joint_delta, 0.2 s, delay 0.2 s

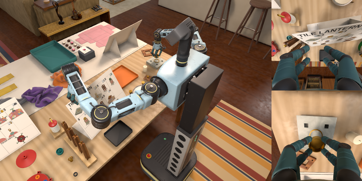R joints 87 57 -105 69 -86 71 101, 549 -416 96, 1 0 -100, -3 100 0, 22, tips 19 -19 130, 19 19 131, -19 19 130, -19 -20 131. L joints 100 83 -84 97 -87 105 -76, 436 461 302, 0 0 -100, 0 -100 0, 36, tips 19 26 131, 19 -26 131, -19 -26 131, -19 26 131. Torso joints 741. Base. Camera -331 764 1157, 48 -49 -72, -72 -69 -1

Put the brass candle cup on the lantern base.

R476492498486499476495485t500510497i502483493m502482493r502518493 L500500500500500500500501t500500500i500500500m500500500r500500500
